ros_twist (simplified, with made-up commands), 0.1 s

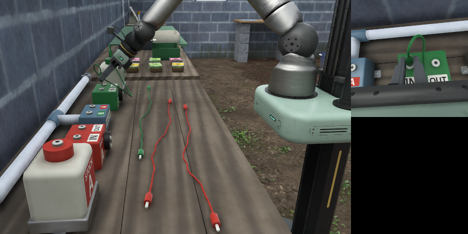R 671 -187 127, 70 -2 -72, -2 -100 1, 13. Base. Camera 507 926 397, -9 -93 -37, -100 9 0

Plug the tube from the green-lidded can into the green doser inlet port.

twist: {linear: {x: 0.000, y: 0.000, z: 0.000}, angular: {x: 0.00, y: 0.00, z: 0.00}}
gripper: {position: 0.000}
cmd_vel: {linear: {x: 0.000, y: 0.000}, angular: {z: 0.00}}
